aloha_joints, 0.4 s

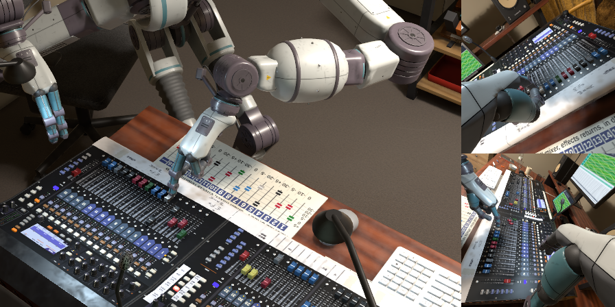R joints -2 57 87 134 -89 102 -169, 361 -564 275, 0 0 -100, 100 0 0, 119, tips 21 -14 152, 30 130 154, 6 130 155. L joints 115 9 -81 112 60 -71 37, 546 -293 107, 1 0 -100, -40 91 0, 0, tips 44 -96 117, 40 -136 149, 7 -50 80. Torso joints 276. Camera 1659 -816 1378, -63 34 -70, 49 87 -2
[2.004, 0.161, -1.420, 1.963, 1.040, -1.231, 0.648, 0.00, 0.044, -0.096, 0.117, 0.040, -0.136, 0.149, 0.007, -0.050, 0.080, -0.038, 0.996, 1.523, 2.331, -1.555, 1.783, -2.950, 1.00, 0.021, -0.014, 0.152, 0.030, 0.130, 0.154, 0.006, 0.130, 0.155, 0.276]

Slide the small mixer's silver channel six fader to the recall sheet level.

[1.993, 0.156, -1.436, 1.973, 1.023, -1.234, 0.665, 0.00, 0.044, -0.096, 0.117, 0.040, -0.137, 0.149, 0.007, -0.050, 0.080, -0.038, 0.998, 1.525, 2.331, -1.555, 1.785, -2.950, 1.00, 0.021, -0.014, 0.152, 0.030, 0.130, 0.154, 0.006, 0.130, 0.155, 0.275]
